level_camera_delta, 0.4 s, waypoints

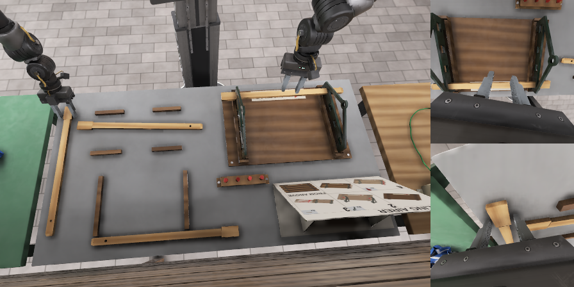R -599 903 471, 3 91 -42, 100 0 7, 48. L 272 696 473, -3 98 -20, -99 0 15, 36. Base. Camera 920, 2 93 36, 100 -2 0

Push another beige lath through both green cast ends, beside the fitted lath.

R500500500500499500452 L500500500500500500500 B500500500
